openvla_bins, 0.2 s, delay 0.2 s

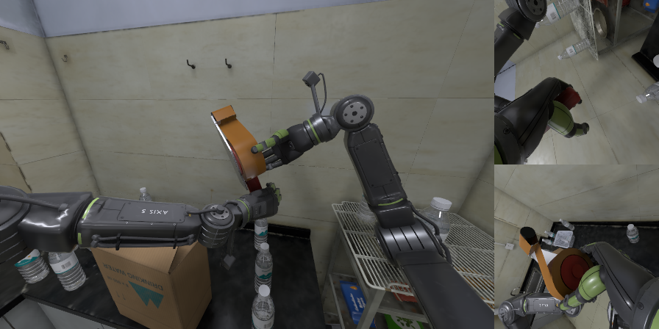R 7 -21 388, -89 41 -22, -17 14 97, 96, tips 15 -15 122, 22 107 123, 5 102 126, -13 95 122, -27 92 108. L 47 104 516, 3 -14 99, -100 2 3, 40, tips 14 -8 124, 22 -63 123, 4 -64 121, -14 -65 119, -29 -65 110. Base. Head -13 21. Camera 1480, 0 -93 -35

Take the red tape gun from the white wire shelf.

128 128 128 128 128 128 240 128 128 128 128 128 128 128 128 128 128 128 128 128 128 128 128 128 128 128 128 128 45 128 128 128 127 135 123 128 135 123 129 135 122 131 135 124 128 128 128 128 128
